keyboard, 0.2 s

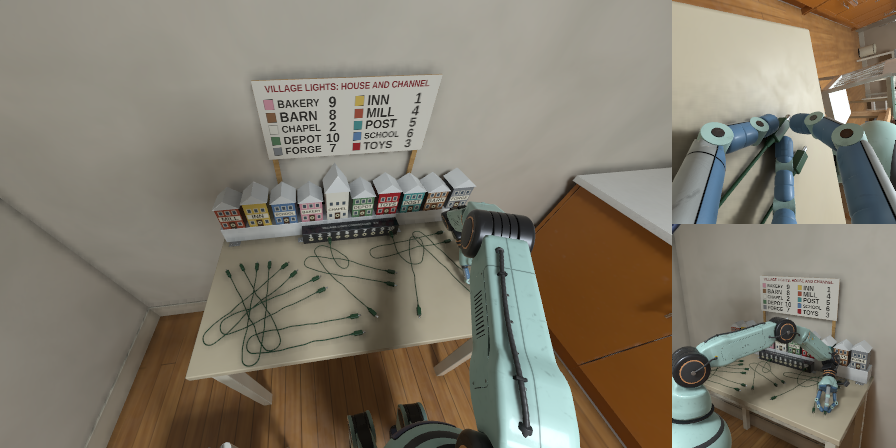R 506 684 375, 36 56 -74, -60 -47 -65, 14, tips 0 -14 146, 13 7 147, -14 8 146. Base. Camera 1503, 0 71 70, 100 0 0

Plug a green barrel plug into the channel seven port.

> x14 thumb 0 12 -7 index -15 -9 -10 middle 16 -9 -10
